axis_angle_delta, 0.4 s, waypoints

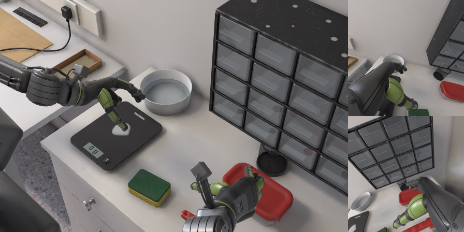R 425 -210 229, 39 71 -59, 87 -48 0, 96, tips 15 -12 123, 21 106 124, 4 106 125, -13 107 122, -28 104 102. L 455 96 196, 31 -66 -68, -90 -44 2, 90, tips 15 6 124, 24 -100 125, 6 -99 125, -10 -40 66, -21 -39 59. Camera -70 -542 1017, 51 48 -72, 68 -73 -1

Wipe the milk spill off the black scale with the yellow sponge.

right position: 0.0 0.0 0.0; rotation: -0.08 -0.90 0.43 0.1
left position: -5.2 -4.0 -10.9; rotation: 0.19 -0.01 -0.98 16.2; gripper: 9.0; thumb: 0.0 0.0 0.0; index: 0.0 0.0 0.0; middle: 0.0 0.0 0.0; ring: 0.0 0.0 0.0; little: 0.0 0.0 0.0
